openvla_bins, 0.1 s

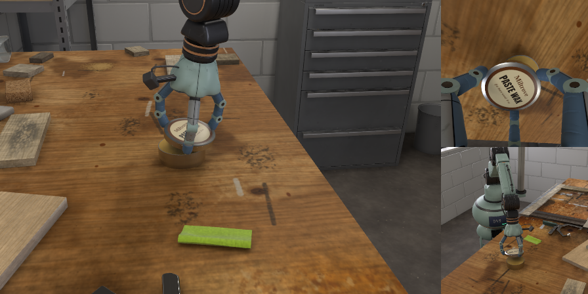R -63 -33 838, -18 81 55, -9 -57 81, 90, tips 0 -55 147, 40 23 146, -49 28 146. Camera 401, 1 -90 -43

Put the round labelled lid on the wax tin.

126 128 130 128 128 128 134 128 128 128 128 128 128 128 128 128
